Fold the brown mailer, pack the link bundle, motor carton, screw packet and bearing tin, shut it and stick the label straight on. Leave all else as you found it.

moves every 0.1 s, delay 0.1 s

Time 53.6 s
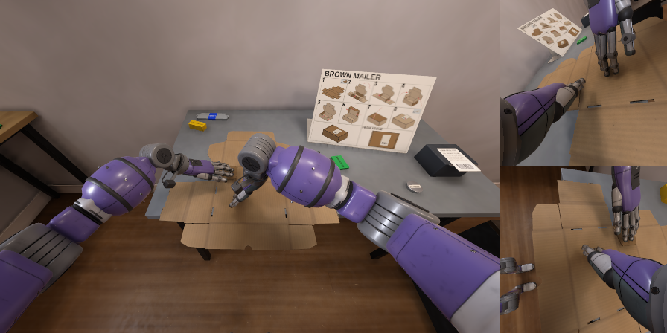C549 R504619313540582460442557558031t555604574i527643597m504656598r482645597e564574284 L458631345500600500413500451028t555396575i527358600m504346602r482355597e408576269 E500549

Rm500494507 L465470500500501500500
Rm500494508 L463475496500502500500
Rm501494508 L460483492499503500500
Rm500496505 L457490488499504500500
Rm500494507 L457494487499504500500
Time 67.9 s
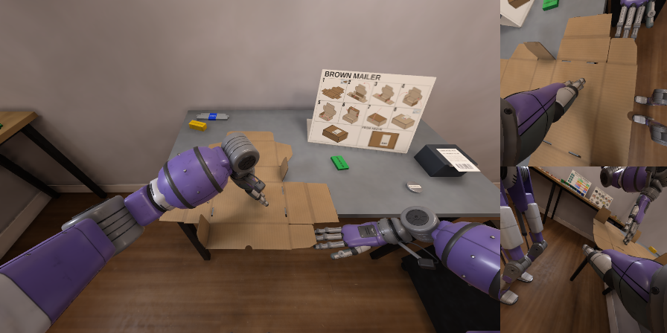C549 R570645292489599495402489515028t555604574i526641600m505653602r482645597e614561235 L490619314459582461441443443029t555396575i527357597m504346601r482355597e432576283 E500549

R494477501502501504500e509483497
R490468501504501503500
R483466501504500502500 Lm499500500
R476469501503500500500m500501499
R469475502501500496500m500502498 Lm499500500
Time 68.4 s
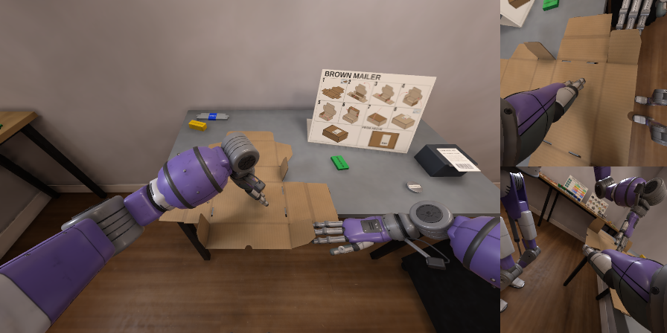C549 R564631292485599500402485515028t555604574i526641600m504652603r482645597e619552233 L490619314459582461441443443029t555396575i527357597m504346602r482355597e432576283 E500549

R463481501500500493500
R460492501499500492500m500503497
R460503501499500492500
R466515502499500494500m500502498
R472527502m500502497
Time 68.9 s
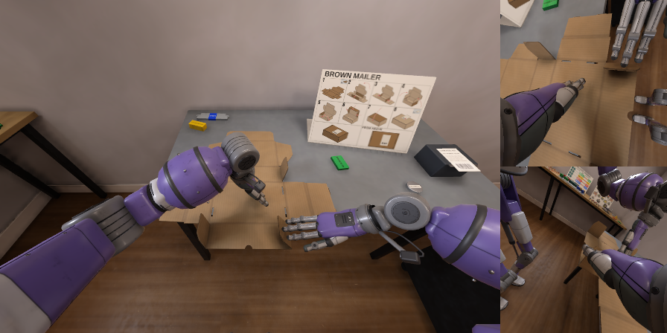C549 R546624292497600501401497515029t555604574i526641600m504654601r482645597e617556238 L490619314459582461441443443029t555396575i527357597m504346601r482355597e432576283 E500549

R490519500500502499500
R513493498500504500500m500499500
R526473496500505500500
R525469495500506500500
R513469495500507500500m500502497
